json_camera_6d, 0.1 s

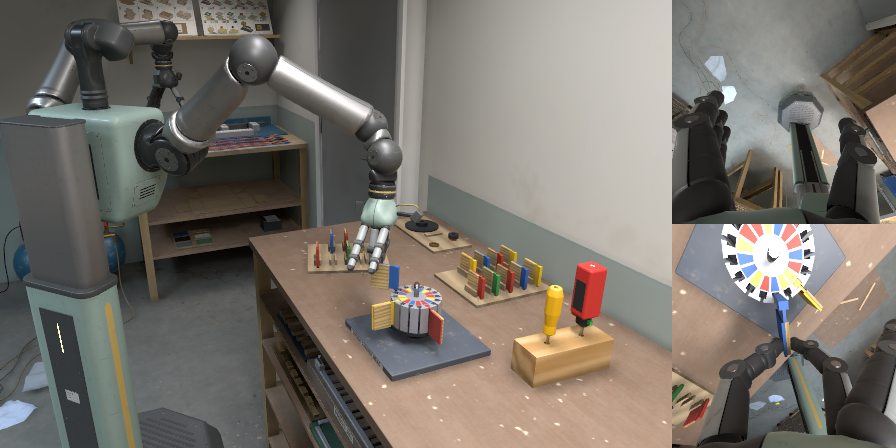R 92 85 1209, -5 98 19, -39 16 -91, 3, tips 0 -8 145, 23 104 128, 0 12 147, -23 104 128. L -610 -412 1984, 1 94 35, 92 13 -38, 126, tips 0 76 145, 23 -74 147, 0 -74 147, -23 -74 147. Base. Camera 678, -1 -94 -35
{"right": {"position": [0.092, 0.085, 1.209], "rotation": [0.919, 0.124, -0.373, -0.390, 0.157, -0.907], "gripper": 0.003, "thumb": [0.000, -0.008, 0.145], "index": [0.023, 0.104, 0.128], "middle": [0.000, 0.012, 0.147], "ring": [-0.023, 0.104, 0.128]}, "left": {"position": [-0.610, -0.412, 1.984], "rotation": [0.399, -0.322, 0.859, 0.917, 0.134, -0.376], "gripper": 0.126, "thumb": [0.000, 0.076, 0.145], "index": [0.023, -0.074, 0.147], "middle": [0.000, -0.074, 0.147], "ring": [-0.023, -0.074, 0.147]}, "base": [0.000, 0.000, 0.000]}

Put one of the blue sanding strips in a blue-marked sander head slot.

{"right": {"position": [0.092, 0.089, 1.210], "rotation": [0.919, 0.124, -0.373, -0.390, 0.158, -0.907], "gripper": 0.000, "thumb": [0.000, 0.003, 0.140], "index": [0.023, 0.103, 0.128], "middle": [0.000, -0.003, 0.140], "ring": [-0.023, 0.103, 0.128]}, "left": {"position": [-0.610, -0.412, 1.984], "rotation": [0.399, -0.323, 0.858, 0.917, 0.133, -0.376], "gripper": 0.126, "thumb": [0.000, 0.076, 0.145], "index": [0.023, -0.074, 0.147], "middle": [0.000, -0.074, 0.147], "ring": [-0.023, -0.074, 0.147]}, "base": [0.000, 0.000, 0.000]}
